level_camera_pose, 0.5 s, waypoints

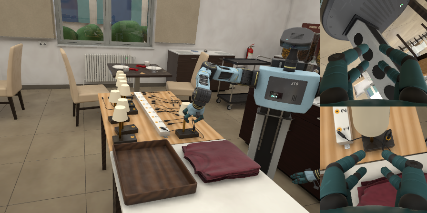R 206 497 1154, -7 80 60, 99 -2 14, 27, tips 19 -22 131, 19 22 131, -19 22 131, -19 -22 131. L 1010 988 1318, -67 63 39, -74 -53 -41, 17, tips 19 17 131, 19 -17 131, -19 -16 131, -19 17 131. Base. Camera 1465, 2 36 93, 100 -7 0
R552624539493580560599498514027t500500500i500500500m500500500r500500500 L752747579433563539426447459017t500500500i500500500m500500500r500500500 B500500500

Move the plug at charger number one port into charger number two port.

R514636557458546578588500547027m500499500r500499500 L752747579433563539426447459018t500500499i500499499
